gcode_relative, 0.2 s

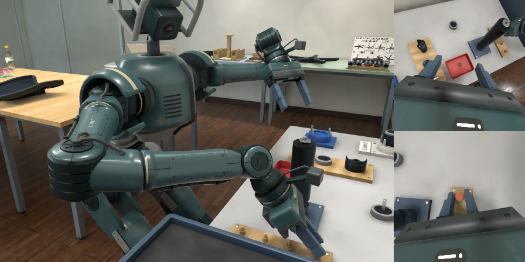R 569 -253 823, 62 15 -77, 26 -97 2, 24. L 437 91 1003, 53 -37 -76, -57 -82 0, 80. Base. Camera 610 -804 1245, -45 82 -35, 88 47 -1

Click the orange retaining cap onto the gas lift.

T1 G91 G1 X0.0 Y0.0 Z0.0 A0.0 B0.0 C0.0 S0.0
